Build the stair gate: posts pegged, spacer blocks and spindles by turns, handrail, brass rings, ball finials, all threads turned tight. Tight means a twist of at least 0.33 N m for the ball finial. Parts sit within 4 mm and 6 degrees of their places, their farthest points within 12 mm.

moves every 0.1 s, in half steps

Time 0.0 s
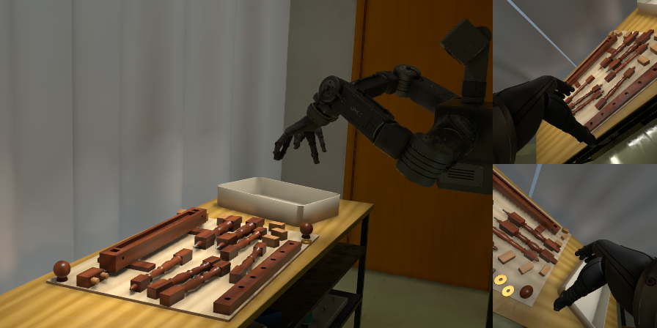C511 R555585782500600500410500543081t513490603i518589604m503590605r489590602l476588586e637528817 L537572660500600500590500457081t513510603i518411604m503410605r489410602l476412586e600558594

R502498502 L504498501
L502498502
L500498500
L498498498502498502500
R504500501 L493500495
L488500492504496501500e498510502
Re498506500 L483502489506494501500e495516503
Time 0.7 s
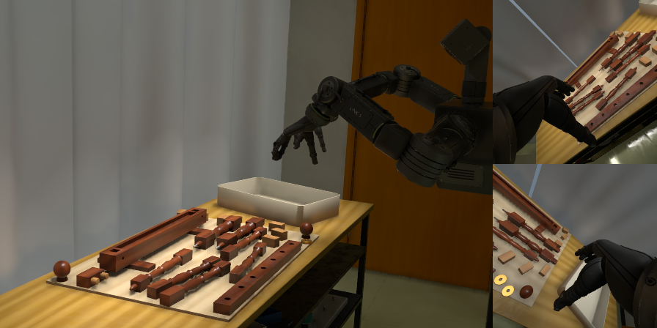C511 R555585782500600500410500543081t513490603i518589604m503590605r489590602l476588586e637528817 L535572659500600501591501458081t513510603i518411604m503410605r489410602l476412586e600558594

L479502488507494503500e493520506
L475504489509494502500e493522506
L470506492509494502500e488522509
L466506495509494502500e486524509
L463506500509494504500e479524515
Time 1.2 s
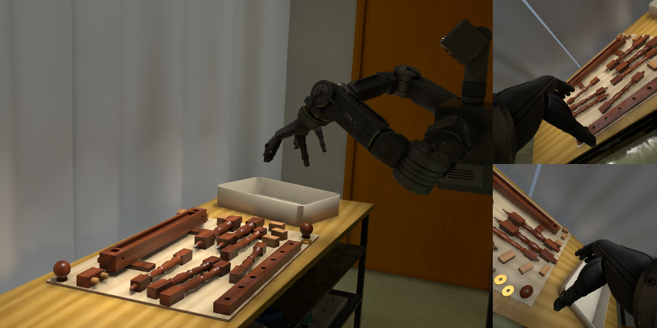C511 R555585782500600500410500543081t513490603i518589604m503590605r489590602l476588586e637529817 L529573657499600507592504462081t513510603i518411604m503410605r489410602l476412586e598563596

L462508504509496504500e479524515
L460508513509498504500e473524518
L457506520509500504500e468520521
L457502526507502505500e464518524
L455498530506502507500e461510527
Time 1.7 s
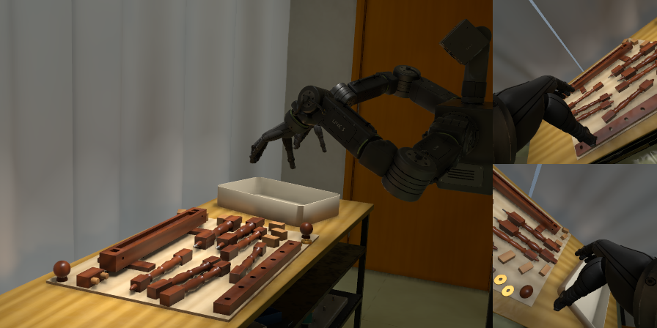C511 R555585782500600500410500543081t513490603i518589604m503590605r489590602l476588586e637529817 L521575659497599513593508463081t513510603i518411604m503410605r489410602l476412586e593567599

L457494536502504508500e457504530
L457490538500504508500e457498530
L460486540498504509500e456494532
L463482539496504509500e458488532
L467478536496504511500e463486528
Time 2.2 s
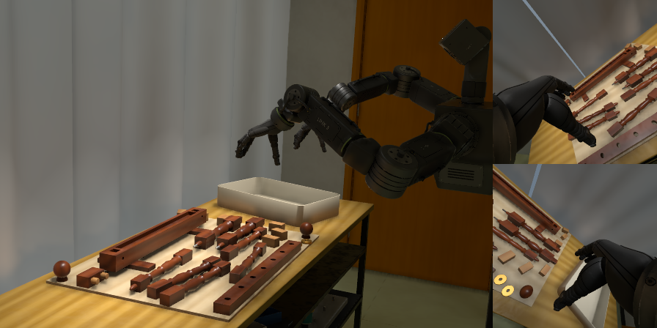C511 R555585782500600500410500543081t513490603i518589604m503590605r489590602l476588586e637529817 L511573667493599513591512461081t513510603i518411604m503410605r489410602l476412586e585567605

L470476531494504511500e467480526
L473476526494504510500e470476523
L476476522494504510500e476480520
L481478518493502508500e479480517
L487482513495502507500e485486514
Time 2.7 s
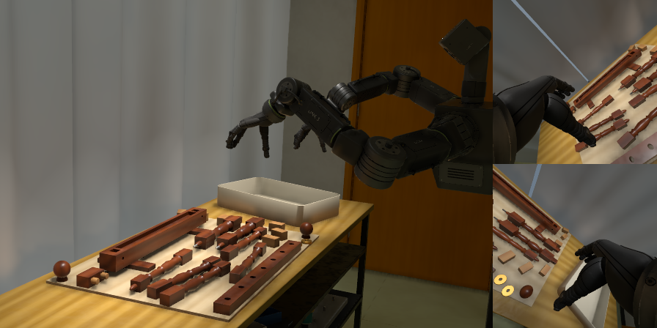C511 R555585782500600500410500543081t513490603i518589604m503590605r489590602l476588586e637529817 L505569672487599509589516458081t513510603i518411604m503410605r489410602l476412586e579563609

L492486510495500505500e488490511
Le492494508
hold
hold
hold
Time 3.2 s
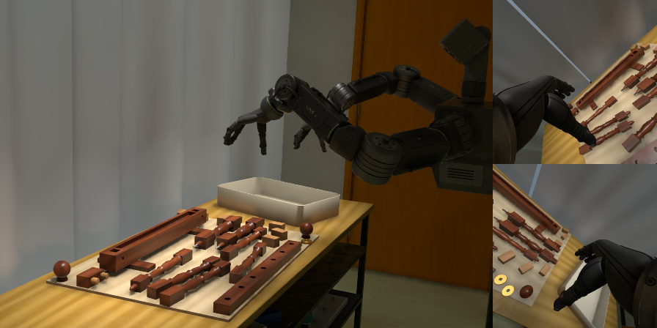C511 R555585782500600500410500543081t513490603i518589604m503590605r489590602l476588586e637529817 L504568673485599507589517458081t513510603i518411604m503410605r489410602l476412586e578561610

hold
hold
hold
L506496501
L507496503
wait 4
B503504501
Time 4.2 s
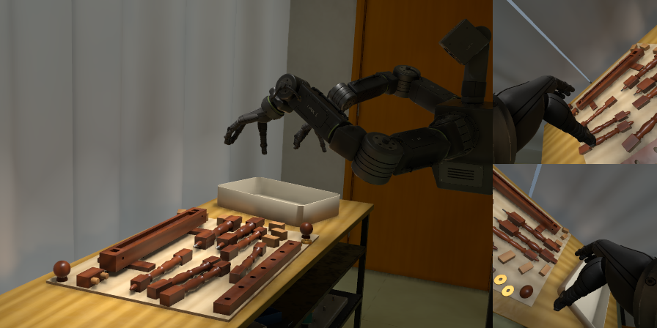C511 R555585782500600500410500543081t513490603i518589604m503590605r489590602l476588586e637529817 L504567673485599507589517458081t513510603i518411604m503410605r489410602l476412586e578561610

B509511502
B517521504
B524530506
B530539508
B536545509
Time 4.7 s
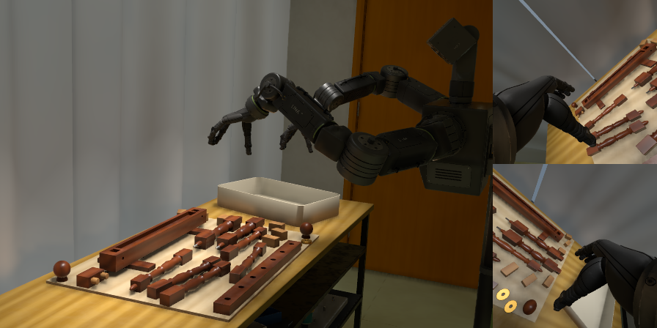C511 R540585774500600500409500542081t513490603i518589604m503590605r489590602l476588586e621529810 L491567664485599507590517459081t513510603i518411604m503410605r489410602l476412586e566561602

B539549509
B541552510
B542553510
B541552510
B539549510
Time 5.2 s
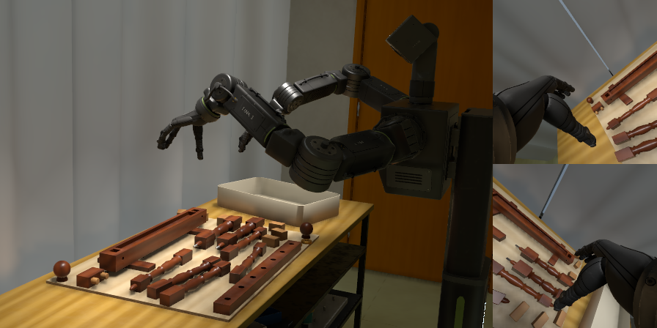C511 R507585753500600500408500539081t513490603i518589604m503590605r489590602l476588586e587529793 L461568642484599507591517462081t513510603i518411604m503410605r489410602l476412586e539561583

R504498501 B535545509
B530538508
B524530506
B517521504
B509511502
